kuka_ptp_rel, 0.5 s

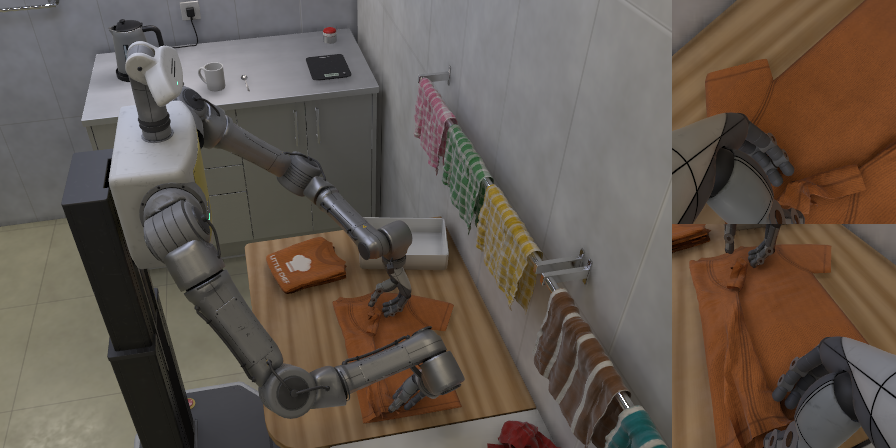R joints 24 37 -22 78 70 -91 -20, 519 -342 40, -62 0 -79, 56 71 -43, 32, tips 14 26 134, 26 73 135, 7 75 135, -11 74 131. L joints 47 15 -65 77 52 -80 59, 553 -26 41, -61 0 -79, -78 14 61, 35, tips 14 -24 134, 25 -77 136, 6 -73 135, -11 -74 131. Torso joints 884. Base. Camera 240 -1277 1400, 12 76 -63, 98 -18 -3

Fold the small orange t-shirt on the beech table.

R: PTP_REL {A1 0.76, A2 0.08, A3 0.09, A4 -0.25, A5 0.26, A6 -0.52, A7 0.21}
R: GRIP(34.2)
R: SET_thumb({thumb_x 0.5, thumb_y 2.5, thumb_z 0.0})
R: SET_ring({ring_x 0.0, ring_y 1.2, ring_z -0.4})
L: PTP_REL {A1 0.61, A2 -0.08, A3 0.41, A4 -0.45, A5 0.49, A6 -0.31, A7 -0.41}
L: GRIP(40.0)
L: SET_thumb({thumb_x 0.0, thumb_y -1.6, thumb_z 0.5})
L: SET_middle({middle_x -0.1, middle_y -2.3, middle_z 0.5})
L: SET_ring({ring_x 0.0, ring_y -2.0, ring_z 0.1})
